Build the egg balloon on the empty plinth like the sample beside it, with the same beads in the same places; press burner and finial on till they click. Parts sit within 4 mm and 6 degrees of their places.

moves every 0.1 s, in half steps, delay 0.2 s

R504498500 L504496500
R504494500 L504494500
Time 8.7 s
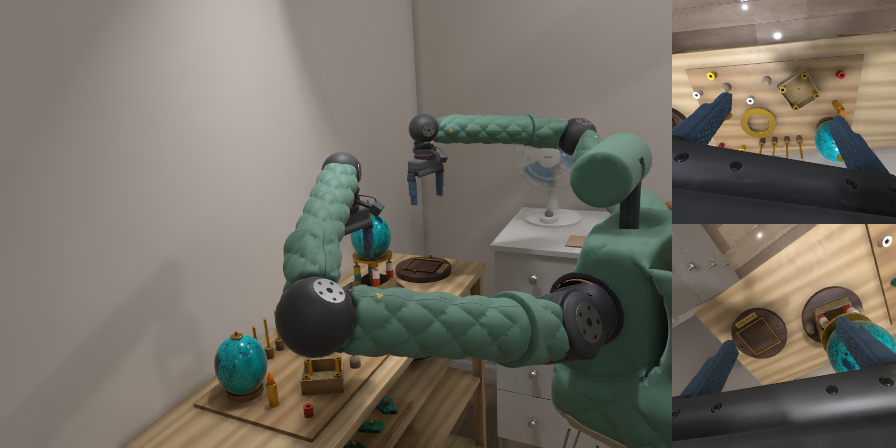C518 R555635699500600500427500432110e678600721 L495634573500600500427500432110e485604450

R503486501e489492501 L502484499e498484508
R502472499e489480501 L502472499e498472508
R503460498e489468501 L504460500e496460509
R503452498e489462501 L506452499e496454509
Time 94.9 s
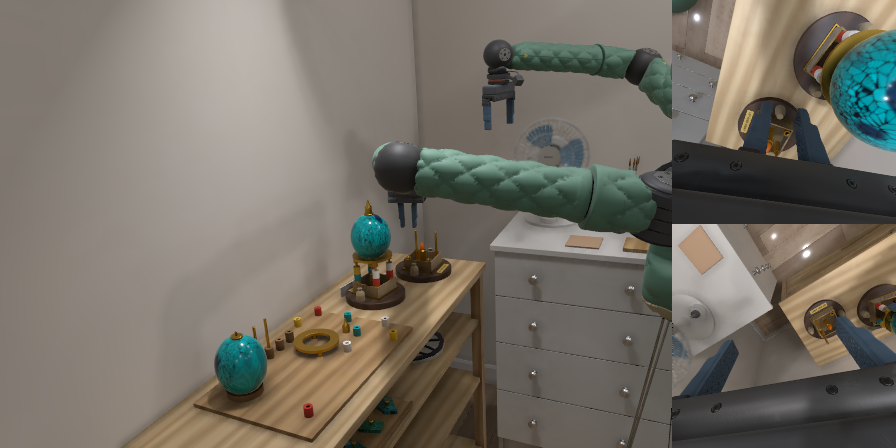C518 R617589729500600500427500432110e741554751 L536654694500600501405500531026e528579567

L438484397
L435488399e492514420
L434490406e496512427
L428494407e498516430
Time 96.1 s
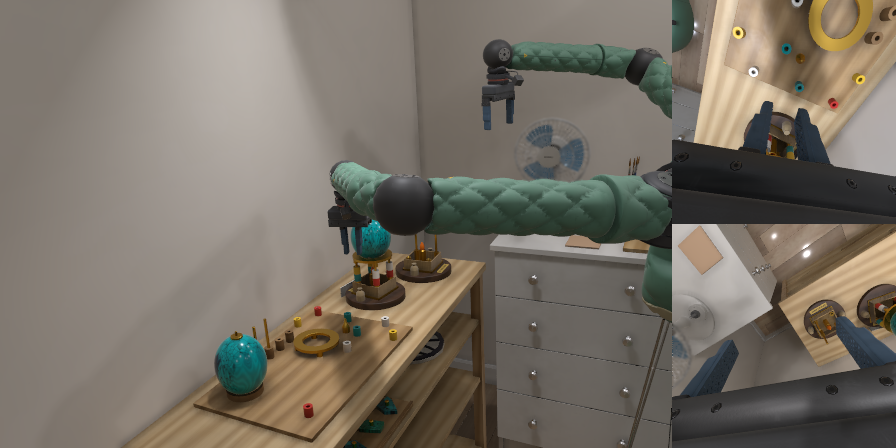C518 R617589729500600500427500432110e741554751 L489655639501600501405500531026e527586517

L406526438e497520502
L405528441e493520513
L405530448e492520523
L401534450e489522534
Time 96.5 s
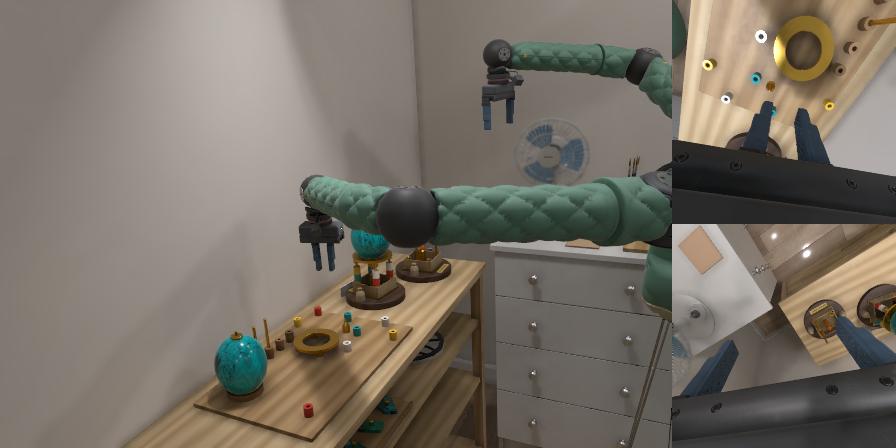C518 R617589729500600500427500432110e741554751 L471660627501600500405501531026e527590513

L403538453e488524541
L404540455e485524552
L407542460
L419540470
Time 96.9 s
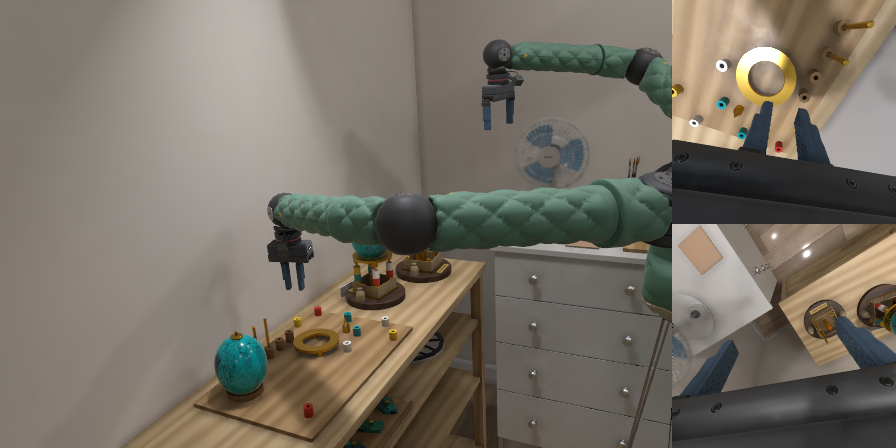C518 R617589729500600500427500432110e741554751 L448669616501600500405501531026e526593516

L440536478
L466522489
L486506496
L500498500
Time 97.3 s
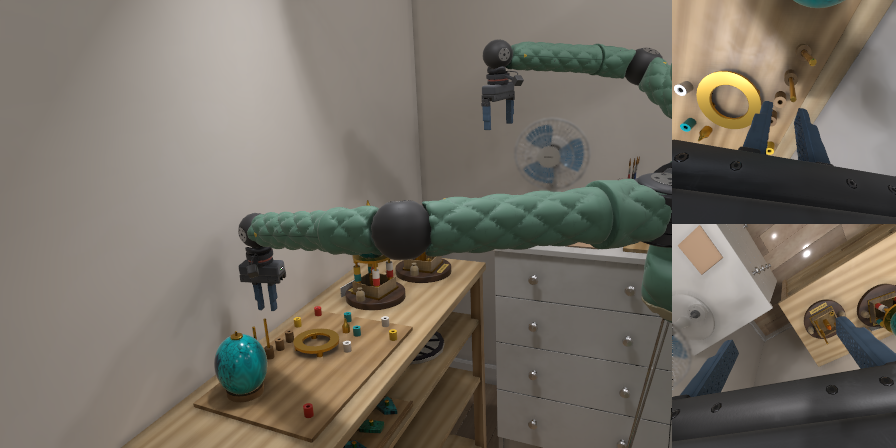C518 R617589729500600500427500432110e741554751 L435676611501600500405501531026e525598522

hold
hold
hold
hold
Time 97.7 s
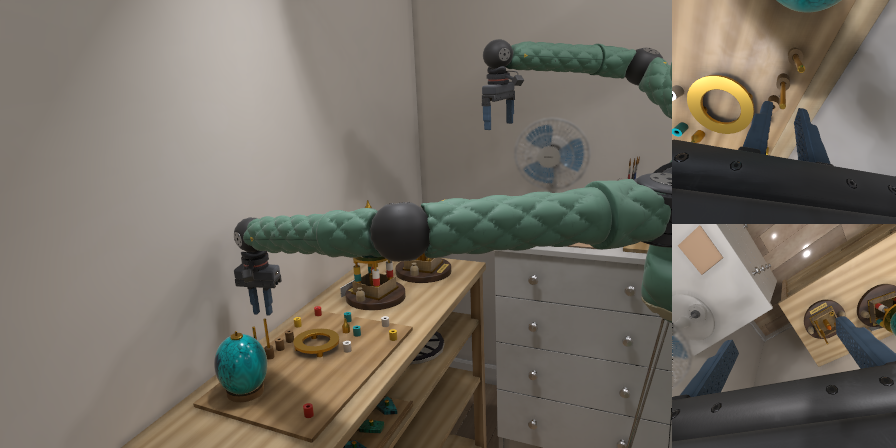C518 R617589729500600500427500432110e741554751 L434677611500600501405500531026e524598523

L506494503
hold
hold
hold
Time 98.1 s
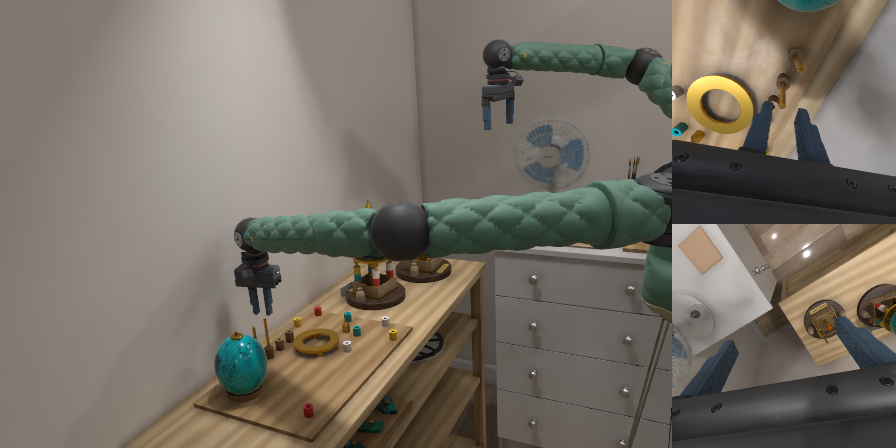C518 R617589729500600500427500432110e741554751 L434677611500600500405500531026e524598523

hold
L503498501
L503508501498500501500
L503522498
L505534497
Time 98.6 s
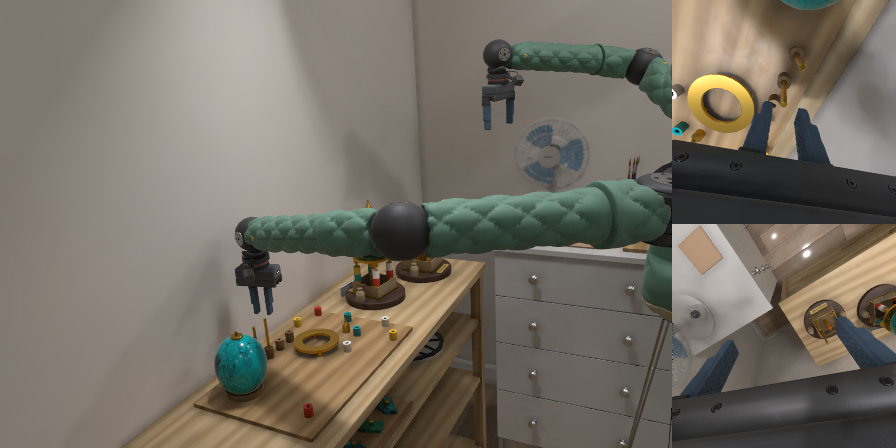C518 R617589729500600500427500432110e741554751 L434677611500600500405500531026e524598523

L503542498e494522535
L503544498e492522539
L502540499e494524538
L503532498
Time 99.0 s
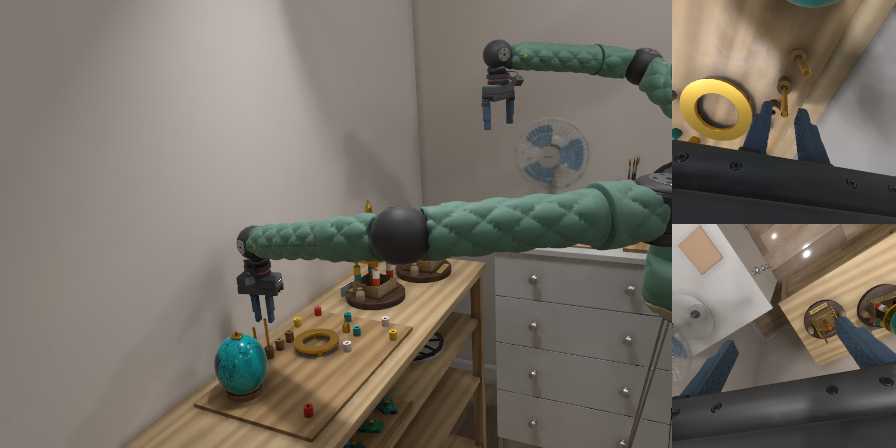C518 R617589729500600500427500432110e741555751 L434686611500600500405500531026e524601525

L504524500
L504506500
hold
hold
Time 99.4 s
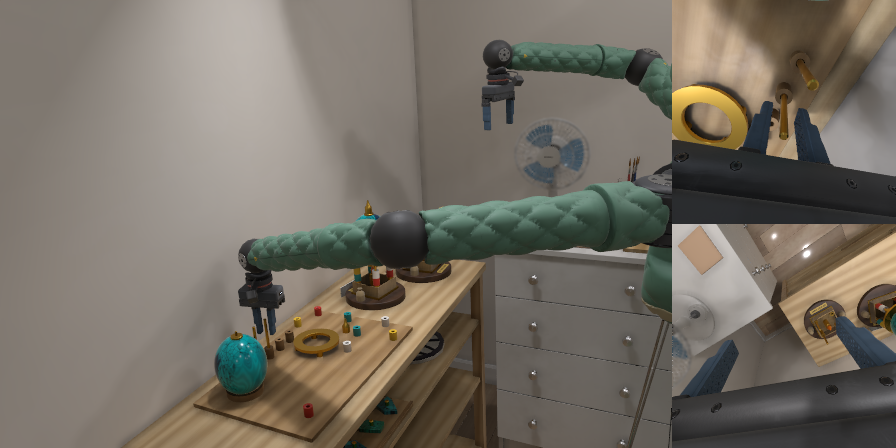C518 R617589729500600500427500432110e741555751 L434692611500600500405500531026e524603526

hold
hold
hold
L502494499
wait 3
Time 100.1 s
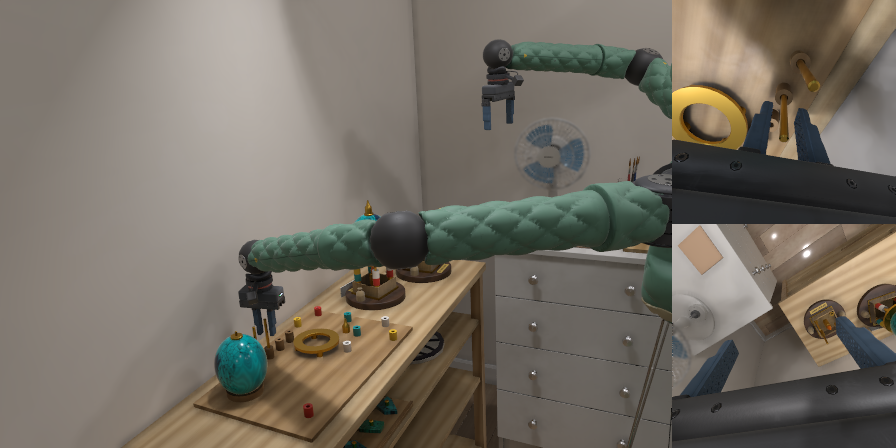C518 R617589729500600500427500432110e741555751 L434692611500600500405500531026e524603526

L504494500500500500474
hold
hold
L503496498
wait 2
L503484498
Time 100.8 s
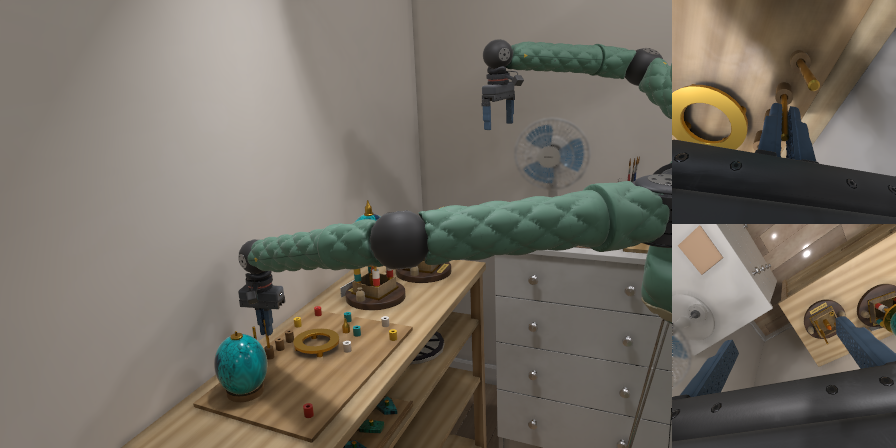C518 R617589729500600500427500432110e741555751 L434692611500600500405500531007e524603525

L503462498
L507446501
L514446504
L534450511e499482510
